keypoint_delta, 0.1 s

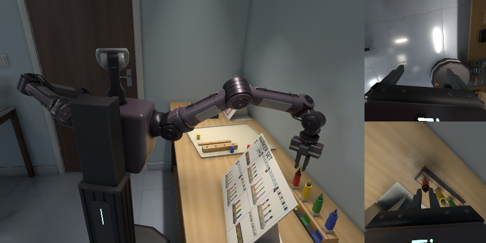R 509 549 782, 0 100 0, 75 0 -66, 18. L -573 703 1275, 0 100 0, 99 0 -17, 110. Base. Camera 706, 1 41 91, 100 -2 0

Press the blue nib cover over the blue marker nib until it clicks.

R501485519498499500499500501 L500500500 B500500500
